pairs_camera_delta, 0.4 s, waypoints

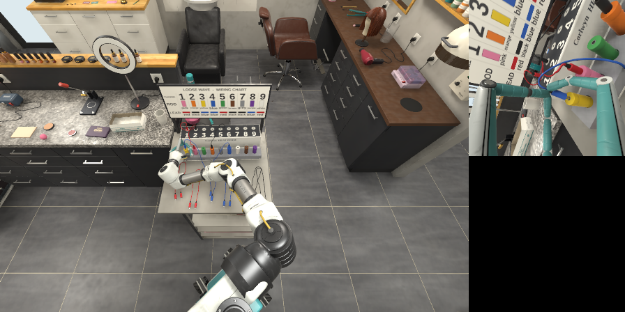R -311 -93 1266, 11 -63 77, -14 76 64, 2, tips 0 0 167, 13 -1 170, -6 5 167. Base. Head -42 57. Camera 2043, 0 -53 -85

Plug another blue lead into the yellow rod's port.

position x=-1 y=+12 z=-2 rotation rx=-0.1 ry=+0.2 rz=-0.7 grip=-2 thumb thumb_x=+0 thumb_y=+3 thumb_z=-1 index index_x=-11 index_y=+2 index_z=-5 middle middle_x=+5 middle_y=-5 middle_z=-3 | base forward=+0 left=+0 turn_left=+0.0 | head pan=+0.1 tilt=+0.0
